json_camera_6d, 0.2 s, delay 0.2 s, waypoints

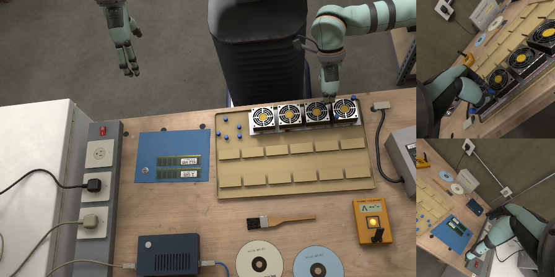R -155 -186 838, 20 38 90, -3 92 -38, 81, tips 13 -10 103, 18 89 104, 3 90 105. L 312 -107 1028, 20 38 90, -5 -92 40, 1, tips 13 -29 104, 13 -49 105, 5 -37 54. Camera 1900, -20 -38 -90
{"right": {"position": [-0.155, -0.186, 0.838], "rotation": [0.979, -0.045, -0.196, -0.033, 0.924, -0.380], "gripper": 0.081, "thumb": [0.013, -0.010, 0.103], "index": [0.018, 0.089, 0.104], "middle": [0.003, 0.090, 0.105]}, "left": {"position": [0.312, -0.107, 1.028], "rotation": [-0.979, 0.123, 0.165, -0.047, -0.916, 0.399], "gripper": 0.001, "thumb": [0.013, -0.029, 0.104], "index": [0.013, -0.049, 0.105], "middle": [0.005, -0.037, 0.054]}}

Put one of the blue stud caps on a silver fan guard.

{"right": {"position": [-0.155, -0.185, 0.838], "rotation": [0.979, -0.045, -0.196, -0.033, 0.924, -0.381], "gripper": 0.081, "thumb": [0.013, -0.010, 0.103], "index": [0.018, 0.089, 0.104], "middle": [0.003, 0.090, 0.105]}, "left": {"position": [0.313, -0.105, 1.032], "rotation": [-0.980, 0.123, 0.159, -0.049, -0.914, 0.402], "gripper": 0.001, "thumb": [0.014, -0.035, 0.102], "index": [0.014, -0.044, 0.104], "middle": [0.005, -0.037, 0.054]}}
